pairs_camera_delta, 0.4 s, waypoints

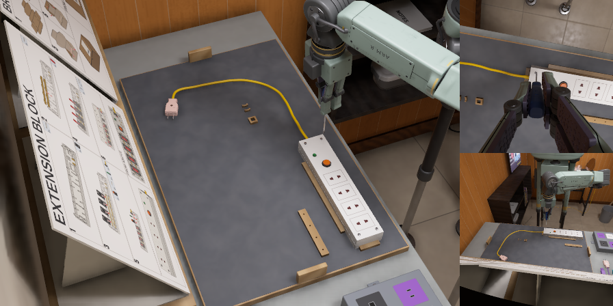R 199 -108 1339, 10 61 79, 50 65 -57, 13. Base. Camera 1124, -2 -65 -76

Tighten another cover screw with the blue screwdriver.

position x=+0 y=-3 z=-2 rotation rx=-0.8 ry=-34.4 rz=-40.1 grip=-8 | base forward=+0 left=+0 turn_left=+0.0
